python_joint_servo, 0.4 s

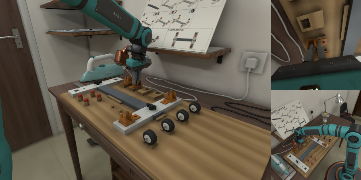R joints -34 7 107 11 64 -82, 578 389 820, -6 16 -98, -93 -36 -1, 13. Camera 315 -322 1084, 32 87 -38, 94 -35 -2
arm.servo_j([-0.587, 0.117, 1.873, 0.188, 1.113, -1.438])
arm.gripper.move(0.013)

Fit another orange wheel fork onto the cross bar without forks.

arm.servo_j([-0.587, 0.115, 1.863, 0.186, 1.126, -1.435])
arm.gripper.move(0.000)
